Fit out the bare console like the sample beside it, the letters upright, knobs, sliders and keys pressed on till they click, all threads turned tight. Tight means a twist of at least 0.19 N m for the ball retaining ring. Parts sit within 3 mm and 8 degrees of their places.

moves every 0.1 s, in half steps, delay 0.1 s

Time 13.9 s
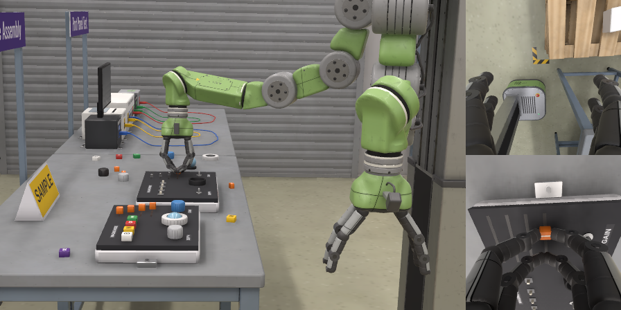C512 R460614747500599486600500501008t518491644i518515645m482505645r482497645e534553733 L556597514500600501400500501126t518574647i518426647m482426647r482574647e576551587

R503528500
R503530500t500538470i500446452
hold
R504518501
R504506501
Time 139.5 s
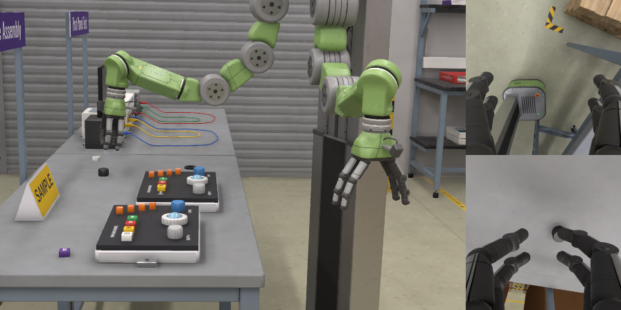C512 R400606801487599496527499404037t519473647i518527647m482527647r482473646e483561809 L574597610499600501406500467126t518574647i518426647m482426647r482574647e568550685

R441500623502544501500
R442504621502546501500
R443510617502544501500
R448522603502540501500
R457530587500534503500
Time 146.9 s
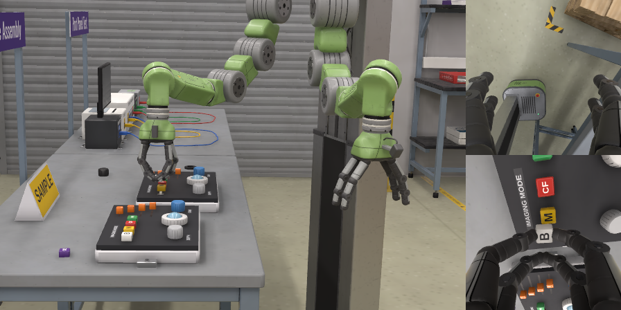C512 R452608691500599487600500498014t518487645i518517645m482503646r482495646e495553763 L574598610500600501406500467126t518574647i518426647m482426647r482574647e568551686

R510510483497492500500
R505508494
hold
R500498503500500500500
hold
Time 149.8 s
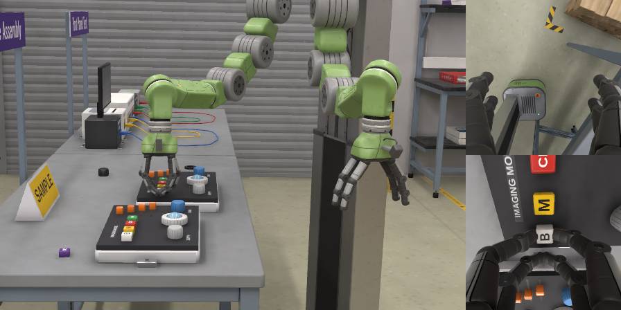C512 R453615688501599487600500504014t518487644i518517645m482503646r482495646e495553762 L573598610500600501406500467126t518574647i518426647m482426647r482574647e568551685

hold
hold
Rt501531480i500454469m500456461r500544462
R503492502t500512495i500482493m500482491r500518491
Rt500499500i500500501m500500501r500500501
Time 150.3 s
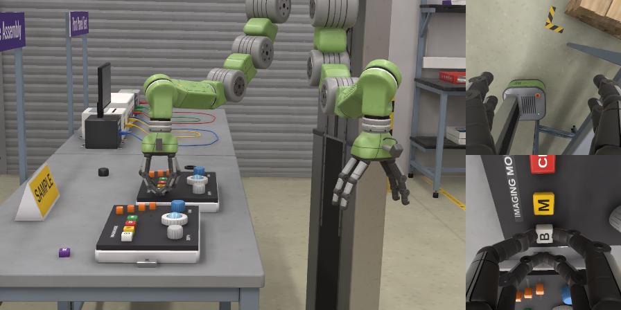C512 R453614688501599486600500504015t518486645i518517645m482504646r482495646e495553762 L574597610500600501406500467126t518574647i518426647m482426647r482574647e568551686

Ri500501500m500501500r500499500
R502492504t500500499i500501499m500501499r500499499
R500490503t500500499i500502499m500501499r500499499
R500482503t500495500i500506500m500506499r500494499
R501470506t500486501i500512501m500517500r500483500
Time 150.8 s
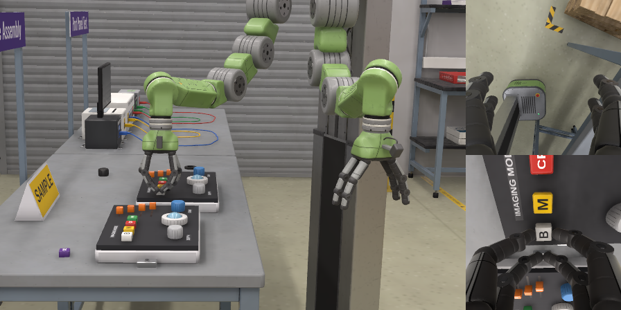C512 R453612688500599486600500504023t518482645i518521645m482508646r482491646e495553762 L574597610500600501406500467126t518574647i518426647m482426647r482574647e568551685

R499454519502506501500t500482501i500516501m500525500r500477500
R493440540503514500500t500481501i500519500m500526500r500476500
R488442575506520499500t500482501i500519500m500523500r500478500
R484452604506524499500t500484501i500517500m500519500r500482500
R480468624506526499500t500491500i500510500m500512500r500488500
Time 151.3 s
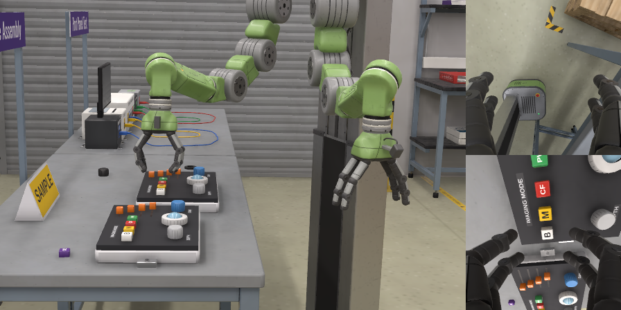C512 R451599701498599488600500491078t518453647i518547647m482542647r482458647e497555769 L574598610499600501406500467126t518574647i518426647m482426647r482574647e568551686

R478478630507524497500t500498500i500503500
R478490630507524497500t500502500i500498500
R479496628508526499500i500497500
R479500628510526497500
R478500630508526496500
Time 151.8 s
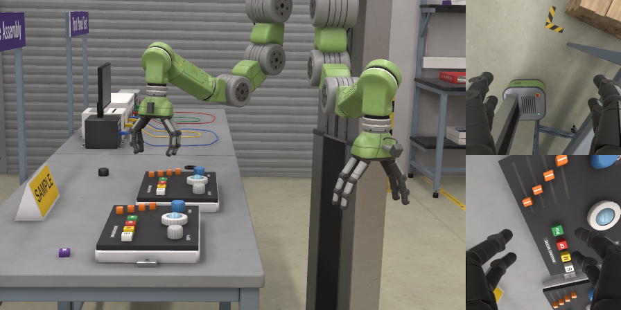C512 R445596734498600493595500469080t518452647i518549646m482548647r482452646e500560787 L574597610499600501406500467126t518574647i518426647m482426647r482574647e568551685

R477500631507526497500
R478502630507524497500
R479502618507522497500
R482504603507520497500
R486504584507516497500
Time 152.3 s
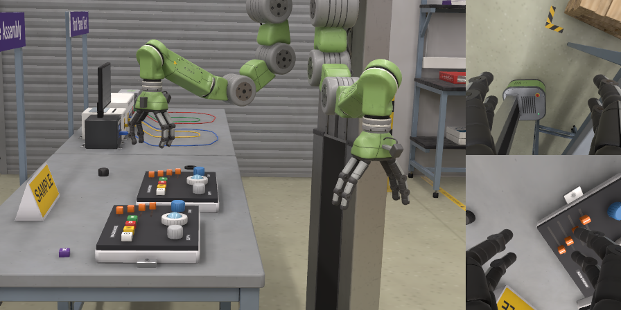C512 R439596764499600497587500450080t518452647i518548646m482548647r482452646e504561799 L574597610499600501406500467126t518574647i518426647m482426647r482574647e568551685

R491506567504512498500
R494506545503508500500
R496506529503506500500
R498504516
hold
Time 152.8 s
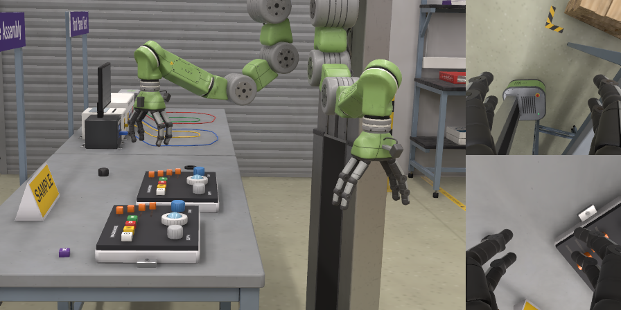C512 R437598774500600500583500444080t518452647i518548646m482548647r482452646e505561802 L574597610500600501406500467126t518574647i518426647m482426647r482574647e568551685

hold
hold
hold
hold
hold
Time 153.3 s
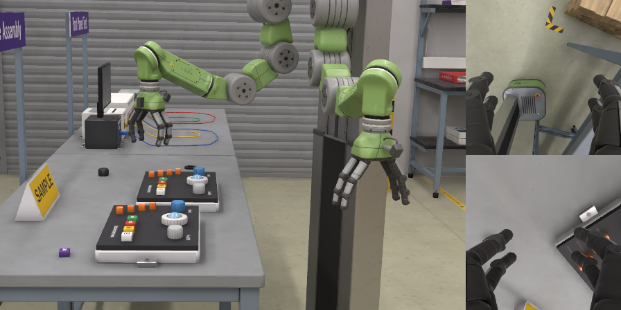C512 R437598774500600500583500444080t518452647i518548646m482548647r482452646e505561802 L574597610500600501406500467126t518574647i518426647m482426647r482574647e568551685

hold
hold
hold
hold
hold
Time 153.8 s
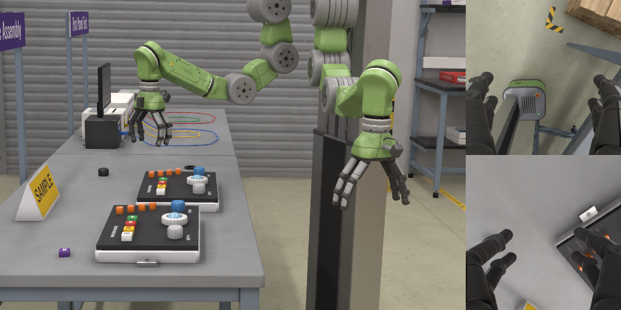C512 R437598774500600500583500444080t518452647i518548646m482548647r482452646e505561802 L574597610500600501406500467126t518574647i518426647m482426647r482574647e568551685

done
